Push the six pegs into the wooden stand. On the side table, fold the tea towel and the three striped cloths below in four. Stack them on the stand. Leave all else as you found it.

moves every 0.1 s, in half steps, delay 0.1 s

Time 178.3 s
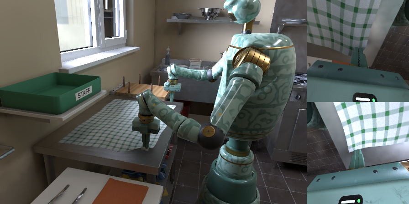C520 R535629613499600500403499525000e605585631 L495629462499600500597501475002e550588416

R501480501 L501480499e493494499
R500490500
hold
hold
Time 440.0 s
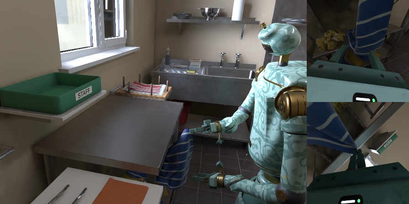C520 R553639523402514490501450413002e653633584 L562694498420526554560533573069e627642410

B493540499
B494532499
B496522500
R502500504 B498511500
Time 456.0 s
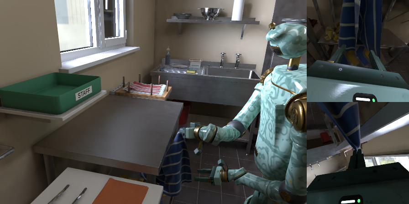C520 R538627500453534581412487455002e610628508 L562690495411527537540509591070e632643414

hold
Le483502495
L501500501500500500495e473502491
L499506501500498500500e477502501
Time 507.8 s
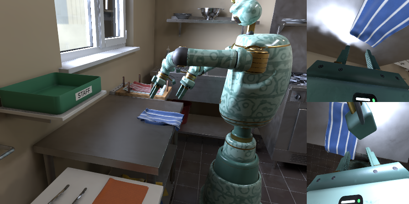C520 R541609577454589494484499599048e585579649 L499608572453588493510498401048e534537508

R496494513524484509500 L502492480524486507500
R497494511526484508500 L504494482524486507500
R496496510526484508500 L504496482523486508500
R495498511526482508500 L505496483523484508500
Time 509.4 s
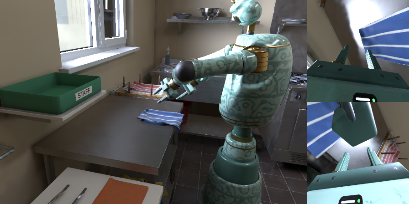C520 R536609588426565518451430552054e581571650 L508608564433567530539567437055e535548479

R490510513521480509503 L525512497524492507500
R489510512521480512500 L525514497526490505500
R489510512520480511500 L527516495526490505500
R489512512520480511500 L528518494526490508500
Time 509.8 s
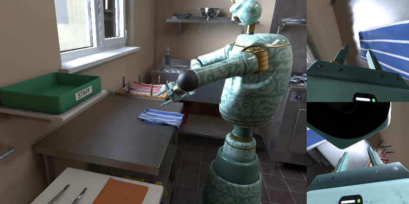C520 R533611590418556516451419532057e581568652 L513611563428558537540579454057e538557475

R489514512520480511503 L528518494524490507503
R489514512519482509500 L528516494523492505500
R490510510517484508500 L522514494520492505500
R494508506513488507500e493486502 L518512495516494504500
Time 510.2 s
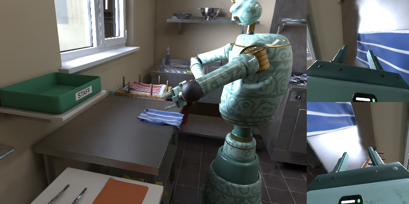C520 R531614593413547512454412512060e581564654 L519614561423548542539588472060e542567471

R496506504509492505500e494490500 L514508497510496504500
L507504498506498503500
L503502500
R501500501500500500500
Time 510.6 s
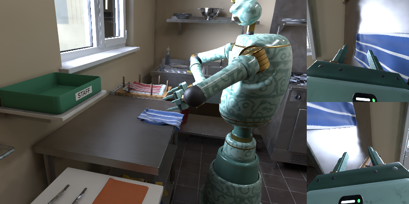C520 R530615594411544510456410505060e580562655 L521616561421544543538590479060e545572470

hold
hold
B495503500
B487510499
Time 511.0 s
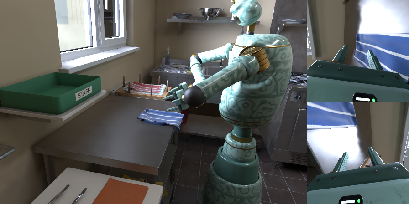C520 R530615594411544510456410505060e580562655 L521616561421544543538590479060e545572470

L504496496500500500500 B479517499
B473522499
L503498497 B468525499
B465528498
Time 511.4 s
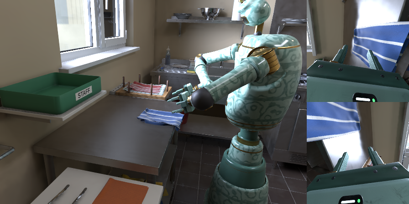C520 R538615584411544510456410505060e587562647 L529616551421544543538590479060e551572462

B464528498
B465527499
B470523499
B477518499
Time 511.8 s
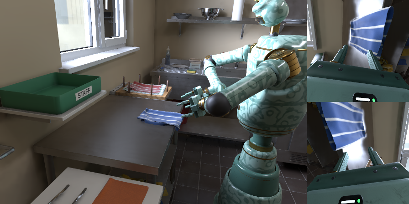C520 R550615569411544510457410505060e599562632 L541616536421544543538590479060e563572447

B485512499
hold
hold
hold
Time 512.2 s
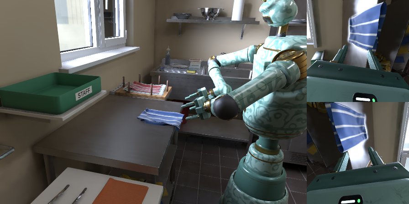C520 R554615564411544511457410505060e605562625 L545616531421544543538590479060e568572441

hold
hold
R501498499
hold
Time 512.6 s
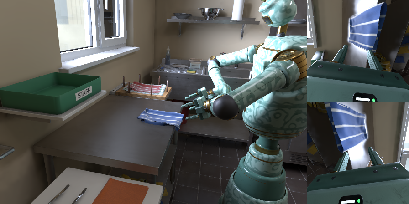C520 R554615564411544511456410505060e605562625 L545616531421544543538590479060e568572441

hold
hold
R500508497500498500503 L503506503500502500500
R498518493500498500506 L506514506500504500504
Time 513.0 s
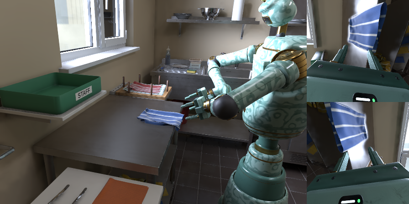C520 R554615565411544511456410506060e605562625 L545616531421544543538590479060e568572441

R497526492500496500500 L507520507500504500500
R497532492500496500505 L507524510500506500500
R496534493500496500500 L509528514500506500500
R493536496500496500504e494506486 L506530514500508500504
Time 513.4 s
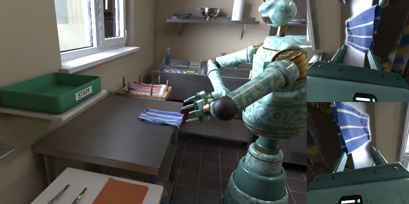C520 R553621563411544508456410504071e604564623 L546621534423544546537590477064e568574442

R493538499 L506530514500510500500
R494536500500498500503 L505530515500510500500
R493536502 L505530518501510499500
R489534503500500500500 L505528518501510499500e493498516
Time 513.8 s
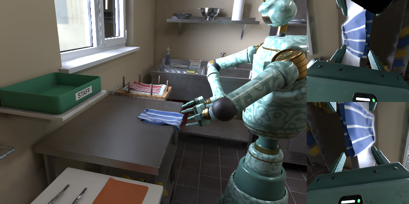C520 R551630562410544507456410503078e604567620 L547628537426544552536590475068e569575444

R482530505 L505526518500510500500
R476524505 L503522520500510500503
R470514508e503506497 L503518517500508500500
R468506508500500500503e501502501 L502512513500506500500
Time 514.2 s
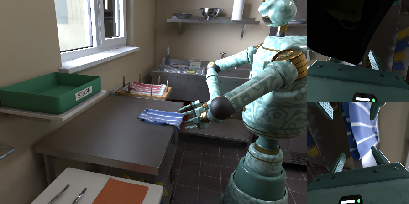C520 R546636564410544507457410503078e603569618 L548633541430543557534590473071e568576448

R466496509 L500506511
R469486506 L499502510
R480474506
R493468504
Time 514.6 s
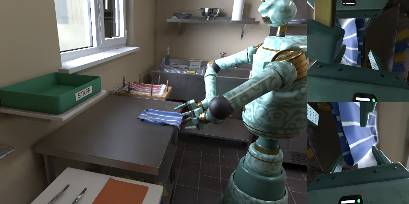C520 R539634565410543507457410503081e603568618 L548635544431544558533590472071e568576450

R499466501
R499470499
R499476499
R500482500e497484506
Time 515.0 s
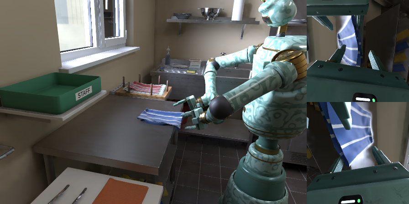C520 R539628566410544507457410503081e602564620 L548635544431544558533590472071e568576450

R501490501
hold
hold
hold
R503502500500500500485
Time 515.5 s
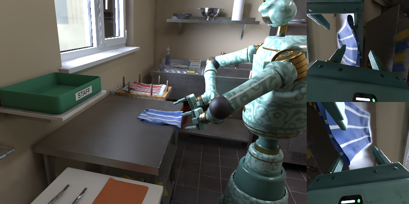C520 R539626566410544507457410503081e602562621 L548635544431544558533590472071e568576450

R506506500500500500460
R508510500500500500466
R510512498500500500469
R511512500
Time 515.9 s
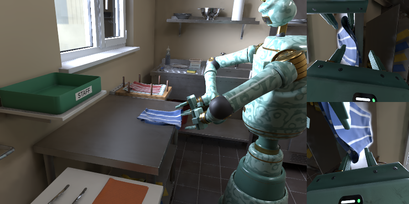C520 R540628566410544507456410504025e602563620 L548635544431544558533590472071e568576450

R511510500500500500493
R508508500500500500493
R507506498500500500494
R504502498500500500495
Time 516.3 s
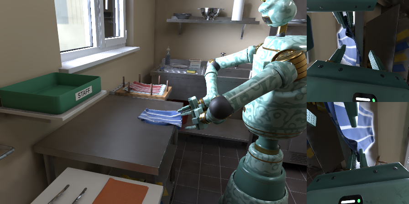C520 R542630566410544507456410503009e603565620 L548635544431544558533590472071e568576450

hold
R501498501500500500495
R501500501500500500495
R500500500
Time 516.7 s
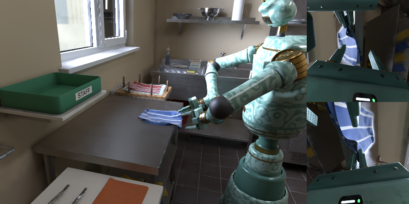C520 R542630566410544507456410503007e603566620 L548635544431544558533590472071e568576450

hold
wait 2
L499502507
L495502517
L489504526
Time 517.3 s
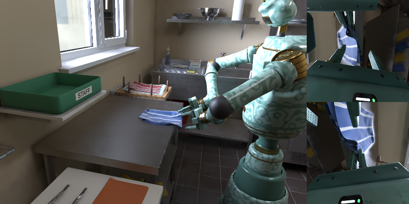C520 R542630566410544507456410503007e603566620 L548635544431544558533590472071e568576451

L485504527
L481502529
L478500526
L477496525
